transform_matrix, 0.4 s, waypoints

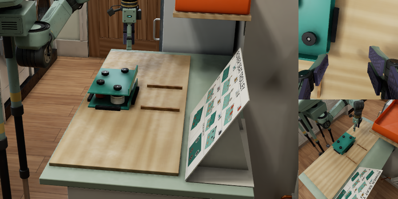R 581 110 167, 0 0 -100, -4 100 0, 60. Base. Camera 617 -1783 796, 2 91 -42, 100 -2 2
matrix: -0.999 -0.036 -0.002 0.581 -0.036 0.999 -0.003 0.110 0.002 -0.003 -1.000 0.167; gripper: 0.060
base: 0.000 0.000 0.000

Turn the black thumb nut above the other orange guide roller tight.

done
